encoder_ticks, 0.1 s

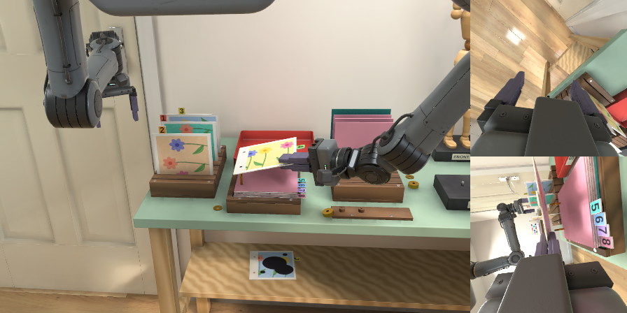R joints 2 60 -85 97 25 35 110, 206 -146 123, 41 89 -19, 1 -21 -98, 6. L joints -2 3 8 103 16 -102 7, 410 333 147, 0 0 -100, 50 -87 0, 94. Torso joints 531. Base. Camera -773 -166 599, 90 13 -43, 12 -99 -4
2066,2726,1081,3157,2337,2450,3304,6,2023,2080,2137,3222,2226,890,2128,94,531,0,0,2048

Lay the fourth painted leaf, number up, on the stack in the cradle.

2063,2717,1083,3145,2339,2451,3305,0,2024,2080,2137,3222,2226,890,2128,94,531,0,0,2048
